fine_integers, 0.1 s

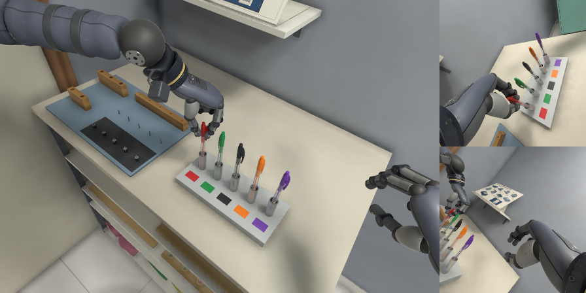R 537 -258 241, 55 49 -68, 50 46 73, 22, tips 15 28 125, 23 66 125, 7 66 126, -10 40 66, -21 39 60. L 545 81 153, 0 0 -100, -76 64 0, 3, tips 15 -36 125, 24 -54 125, 7 -52 125, -10 -41 61, -21 -40 56. Base. Camera 214 -182 553, 58 38 -72, 61 -79 8
53692,-25769,24082,10595,23886,10385,2213,1487,2841,12463,2339,6550,12547,654,6557,12562,-980,4000,6598,-2126,3925,5952,54524,8065,15279,-13236,28482,-26,252,1541,-3561,12465,2396,-5380,12525,677,-5246,12515,-968,-4093,6099,-2118,-4015,5552,0,0,0

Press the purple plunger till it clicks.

53680,-25789,24076,10596,23889,10382,2196,1498,2831,12465,2337,6555,12545,652,6562,12559,-999,3998,6584,-2100,3929,5957,54513,8058,15285,-13222,28491,-18,386,1541,-3461,12465,2396,-5580,12525,677,-5446,12515,-976,-4107,6067,-2085,-4020,5563,-7,0,-2
